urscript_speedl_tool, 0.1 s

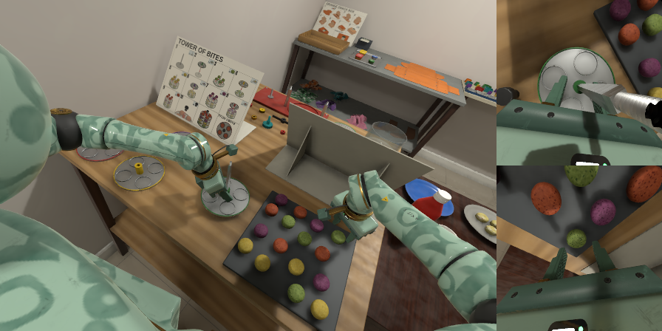R 366 545 336, 23 97 11, -41 0 91, 49. L 23 566 447, 47 87 16, 31 1 -95, 46. Base. Camera 605, 11 70 71, 99 -16 0

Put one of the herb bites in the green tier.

speedl(in_tool([0.015, -0.010, 0.031, 0.00, 0.00, 0.00]), a=5) # right
rq_move(142) # right
speedl(in_tool([-0.004, -0.003, -0.051, 0.00, 0.00, 0.00]), a=5) # left
rq_move(149) # left
set_base([0.000, 0.000, 0.00])
